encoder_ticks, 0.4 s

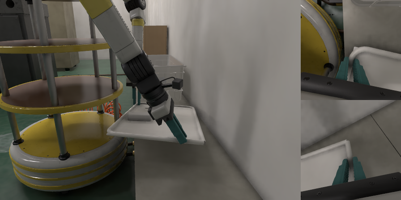R joints 12 110 22 54 23 -3 101, 687 8 122, 38 33 -86, 53 -84 -9, 14. L joints 97 111 21 96 29 -32 -8, 216 293 47, 9 -14 -99, 85 53 0, 14. Camera 977 -490 450, -61 72 -33, 77 64 -1
2188,3299,2294,2667,2311,2010,3196,14,3151,3310,2291,3141,2374,1689,1953,14

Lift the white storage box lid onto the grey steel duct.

2171,3346,2285,2589,2315,2037,3197,0,3145,3342,2289,3084,2381,1711,1941,0
